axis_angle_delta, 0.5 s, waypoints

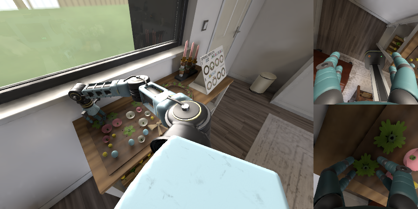R 581 -303 36, 0 -1 -100, -98 -18 0, 50, tips 19 -33 131, 19 33 131, -19 33 131, -19 -33 131. L 543 199 283, 0 0 -100, 0 -100 0, 112, tips 19 66 131, 19 -66 131, -19 -66 131, -19 66 131. Base. Head -67 45. Camera 87 -75 582, 27 -65 -71, -92 -39 0

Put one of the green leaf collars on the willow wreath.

right position: 0.0 0.0 -0.8; rotation: -0.20 -0.98 -0.05 0.2; gripper: 4.4; thumb: 0.0 0.5 0.0; index: 0.0 -0.5 0.0; middle: 0.0 -0.5 0.0; ring: 0.0 0.5 0.0
left position: 0.0 0.0 0.0; rotation: 0.02 -0.93 0.37 0.1
base: 0.0 0.0 0.0
